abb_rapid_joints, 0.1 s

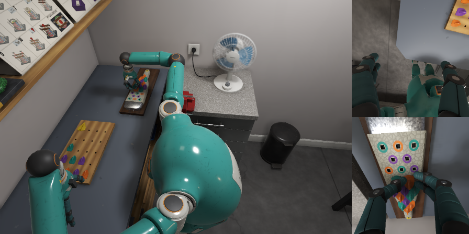R joints 113 126 -96 96 98 -86 3, 328 -640 99, -1 -11 -99, 98 -18 1, 15, tips 0 -16 146, 12 15 147, -12 17 147. L joints 123 72 -54 108 -59 115 -16, 400 189 282, 0 0 -100, 0 -100 0, 126, tips 0 75 145, 12 -74 147, -12 -74 147. Torso joints 412. Base. Camera 53 495 1002, 0 -69 -73, -100 2 -2
T_ROB_R: MoveAbsJ [113.0,125.9,-96.4,95.5,98.4,-86.1,3.2], vmax, fine, tool0;
T_ROB_R: g_MoveTo 15.1;
T_ROB_R: Set_thumb [0.0,-16.3,145.7];
T_ROB_R: Set_index [11.5,14.8,146.5];
T_ROB_R: Set_middle [-11.5,16.9,146.8];
T_ROB_L: MoveAbsJ [123.3,72.3,-53.8,107.8,-59.4,114.6,-16.3], vmax, fine, tool0;
T_ROB_L: g_MoveTo 126.1;
T_ROB_L: Set_thumb [0.0,75.1,145.4];
T_ROB_L: Set_index [11.5,-74.0,146.6];
T_ROB_L: Set_middle [-11.5,-74.0,146.6];
Set_torso [411.7];
Set_base [0.0,0.0,0.0];

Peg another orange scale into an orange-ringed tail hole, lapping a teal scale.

T_ROB_R: MoveAbsJ [113.8,124.3,-94.6,102.7,98.3,-87.5,12.3], vmax, fine, tool0;
T_ROB_R: g_MoveTo 14.2;
T_ROB_R: Set_thumb [0.0,-16.4,145.7];
T_ROB_R: Set_index [11.5,15.4,146.5];
T_ROB_R: Set_middle [-11.5,14.8,146.9];
T_ROB_L: MoveAbsJ [123.1,72.3,-53.8,107.8,-59.5,114.5,-16.4], vmax, fine, tool0;
